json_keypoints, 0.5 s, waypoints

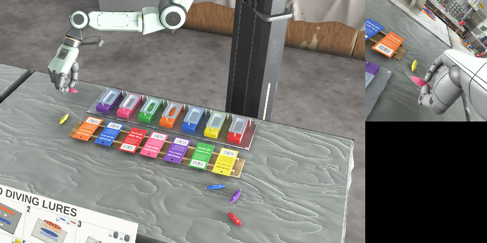R 661 -47 65, 5 3 -100, 78 63 5, 3, tips 22 38 129, 25 69 130, 8 53 77, -14 51 69. Base. Camera 875 1496 1113, -32 -72 -62, -92 39 2
{"arm": {"points": [655.1, -50.2, 184.5, 651.5, -54.0, 64.0, 669.7, -39.3, 65.3], "thumb": [22.2, 38.5, 128.7], "index": [25.1, 68.6, 130.4], "middle": [8.3, 53.4, 76.8], "ring": [-13.6, 50.9, 68.8]}, "base": [0.0, 0.0, 0.000]}

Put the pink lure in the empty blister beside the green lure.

{"arm": {"points": [569.3, 7.8, 195.9, 567.0, -11.3, 77.1, 586.8, -8.6, 77.9], "thumb": [23.0, 43.4, 126.6], "index": [25.7, 64.5, 128.4], "middle": [8.3, 53.0, 77.4], "ring": [-13.6, 51.0, 68.7]}}
